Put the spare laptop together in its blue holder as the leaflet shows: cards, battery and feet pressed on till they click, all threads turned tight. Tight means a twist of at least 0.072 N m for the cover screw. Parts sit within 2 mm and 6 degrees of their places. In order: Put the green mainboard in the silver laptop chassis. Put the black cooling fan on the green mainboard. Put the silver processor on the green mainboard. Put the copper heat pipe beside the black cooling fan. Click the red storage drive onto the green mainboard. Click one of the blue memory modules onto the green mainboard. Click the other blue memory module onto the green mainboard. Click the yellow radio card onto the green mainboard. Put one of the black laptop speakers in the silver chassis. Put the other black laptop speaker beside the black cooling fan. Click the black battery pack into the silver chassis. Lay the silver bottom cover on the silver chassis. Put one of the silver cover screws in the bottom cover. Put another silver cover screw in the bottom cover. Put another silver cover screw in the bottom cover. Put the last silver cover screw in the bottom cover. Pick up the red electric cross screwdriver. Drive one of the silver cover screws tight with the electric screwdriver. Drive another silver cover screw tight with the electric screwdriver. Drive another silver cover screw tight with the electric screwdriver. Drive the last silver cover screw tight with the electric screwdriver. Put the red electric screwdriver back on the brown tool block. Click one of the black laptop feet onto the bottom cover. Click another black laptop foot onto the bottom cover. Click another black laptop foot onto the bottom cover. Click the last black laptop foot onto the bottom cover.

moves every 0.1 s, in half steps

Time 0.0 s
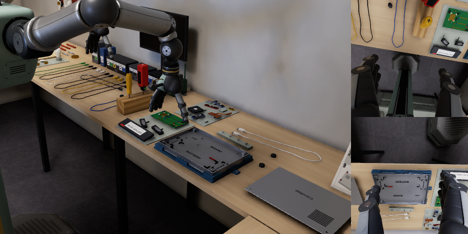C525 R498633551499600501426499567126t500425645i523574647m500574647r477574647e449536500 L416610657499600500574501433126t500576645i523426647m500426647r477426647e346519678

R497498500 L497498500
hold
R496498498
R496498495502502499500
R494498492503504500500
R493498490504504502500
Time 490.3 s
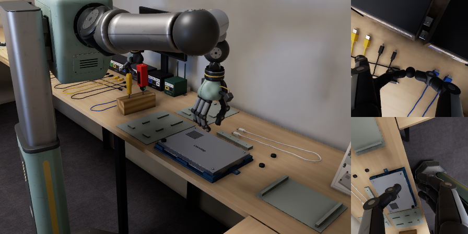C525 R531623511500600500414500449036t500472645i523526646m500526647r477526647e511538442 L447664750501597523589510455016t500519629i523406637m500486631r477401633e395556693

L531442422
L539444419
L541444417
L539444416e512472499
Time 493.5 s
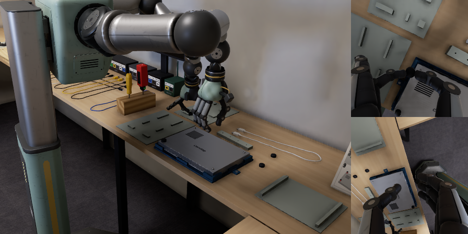C525 R531623510500600500414500449036t500472645i523526646m500526647r477526647e511538442 L519663614501597523589509455016t500519629i523406637m500486631r477401633e474551636

L520534460
L508516481499500496500
hold
hold
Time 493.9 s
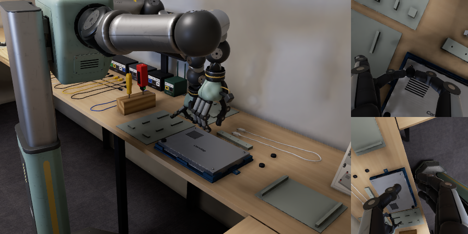C525 R531623510500600500414500449036t500472645i523526646m500526647r477526647e511538442 L524669607503597522589508455016t500519629i523406637m500486631r477401633e476555630

hold
L497498500
hold
hold
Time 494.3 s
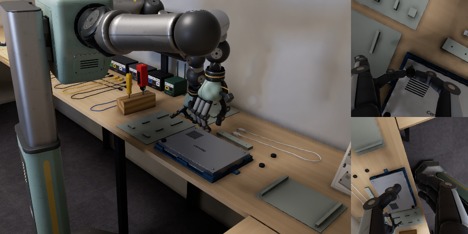C525 R531623510500600500414500449036t500472645i523526646m500526647r477526647e511538442 L524669607503597522589508455016t500519629i523406637m500486631r477401633e476555630

hold
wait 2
L497500502
L498500504
hold
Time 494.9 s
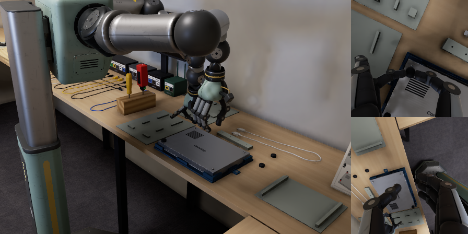C525 R531623510500600500414500449036t500472645i523526646m500526647r477526647e511538442 L524669607503597522589508455016t500519629i523406637m500486631r477401633e476556630

L497498502
hold
hold
L498512501t500499500
L500524503i500495496
